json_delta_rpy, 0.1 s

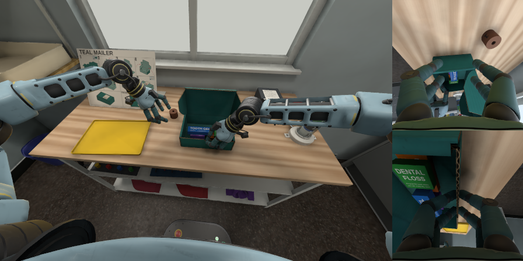R 452 -27 58, 7 43 -90, -100 -2 -9, 0, tips 18 -5 130, 19 8 130, -19 7 130, -19 -6 131. L 525 188 132, 15 -42 -89, 99 3 15, 52, tips 19 34 131, 19 -34 131, -19 -34 131, -19 34 131. Base. Head 6 50. Camera 130 8 521, 63 6 -77, 10 -100 0

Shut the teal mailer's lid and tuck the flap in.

{"right": {"position": {"x": 0.4, "y": 0.0, "z": 0.5}, "rotation": {"roll": 0.0, "pitch": 0.1, "yaw": -0.3}, "thumb": {"thumb_x": 0.0, "thumb_y": -4.3, "thumb_z": 1.1}, "index": {"index_x": 0.0, "index_y": 5.6, "index_z": 1.5}, "middle": {"middle_x": 0.0, "middle_y": 5.6, "middle_z": 1.6}, "ring": {"ring_x": 0.0, "ring_y": -5.9, "ring_z": 2.0}}, "left": {"grip": 0.47}}
